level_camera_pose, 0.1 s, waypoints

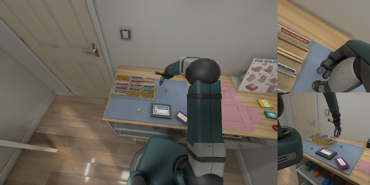R 187 747 572, -22 95 -21, 29 27 92, 15, tips 15 32 124, 21 62 125, 4 62 125. Base. Head 26 57. Camera 875, 0 84 54, 100 0 0
R547687393478595479529527592015t500500500i500500500m500500500 B500500500 E500500

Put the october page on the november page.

R539691410479598497524508597015m499499500 E499500
